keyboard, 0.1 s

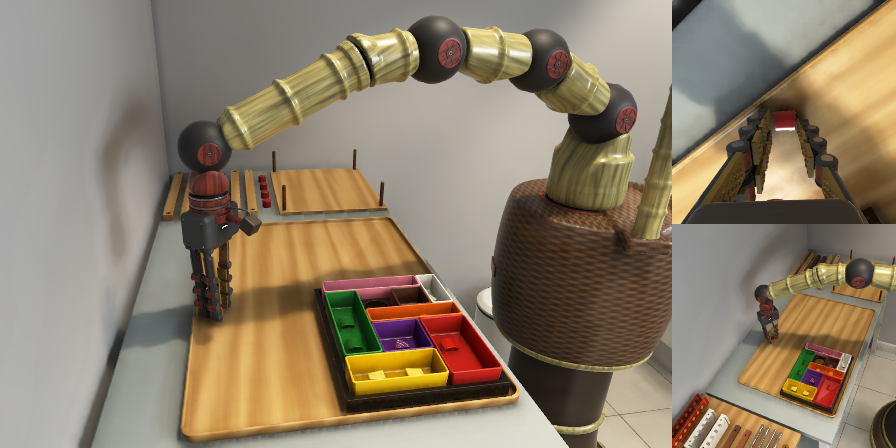R -194 489 783, 1 100 0, 41 -1 91, 30. Base. Camera 1379, 1 39 92, 100 -3 0

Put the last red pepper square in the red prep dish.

-
